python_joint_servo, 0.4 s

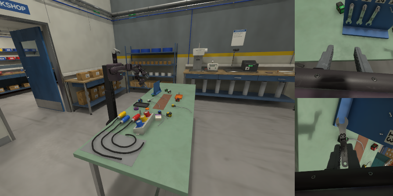R joints 103 24 -115 110 -74 -39 -97, 552 -106 140, 68 -15 -72, 74 12 67, 13. L joints 67 65 -61 122 -58 -28 111, 559 176 226, 68 -26 -68, -36 -93 0, 42. Torso joints 765. Base. Camera 777 -1995 652, -10 93 -35, 99 10 -4
right.servo_j([1.797, 0.414, -1.999, 1.913, -1.288, -0.676, -1.698])
right.gripper.move(0.013)
left.servo_j([1.172, 1.128, -1.073, 2.127, -1.019, -0.482, 1.946])
left.gripper.move(0.042)
torso.move(0.765)
base.move(0.000, 0.000, 0.000)

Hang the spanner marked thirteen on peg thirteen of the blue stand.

right.servo_j([1.886, 0.145, -2.150, 1.759, -1.304, -0.590, -2.272])
right.gripper.move(0.000)
left.servo_j([1.175, 1.129, -1.071, 2.126, -1.025, -0.478, 1.948])
